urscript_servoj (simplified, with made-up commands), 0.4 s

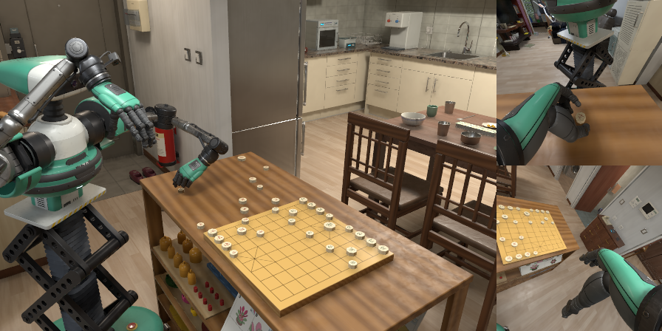R joints 121 46 -64 99 -97 107 -129, 466 -171 428, 0 0 -100, 100 0 0, 96, tips 15 -12 123, 21 106 124, 4 106 125, -13 107 122, -28 104 102. L joints 46 77 -52 104 118 -107 -73, 272 340 41, -50 20 -84, 36 93 0, 25, tips 15 -19 124, 15 -74 125, 6 -43 74, -10 -40 66, -21 -39 59. Torso joints 253. Base. Camera 1076 -924 751, -35 85 -40, 93 37 -2
right: servoj([2.1039, 0.7949, -1.1228, 1.7362, -1.6874, 1.8758, -2.2555])
right: rq_move(0)
right: set_thumb([0.015, -0.012, 0.123])
right: set_index([0.021, 0.106, 0.124])
right: set_middle([0.004, 0.106, 0.125])
right: set_ring([-0.013, 0.107, 0.122])
right: set_little([-0.028, 0.104, 0.102])
left: servoj([0.7976, 1.3470, -0.9037, 1.8152, 2.0555, -1.8641, -1.2745])
left: rq_move(189)
left: set_thumb([0.015, -0.019, 0.124])
left: set_index([0.015, -0.074, 0.125])
left: set_middle([0.006, -0.043, 0.074])
left: set_ring([-0.010, -0.040, 0.066])
left: set_little([-0.021, -0.039, 0.059])
set_torso([0.253])
set_base([0.000, 0.000, 0.0000])

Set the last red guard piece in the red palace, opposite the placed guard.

left: servoj([0.7909, 1.3303, -0.9105, 1.8045, 2.0381, -1.8563, -1.2728])
left: rq_move(188)
left: set_thumb([0.014, -0.019, 0.124])
left: set_middle([0.006, -0.044, 0.074])
set_base([0.000, 0.000, 0.0001])
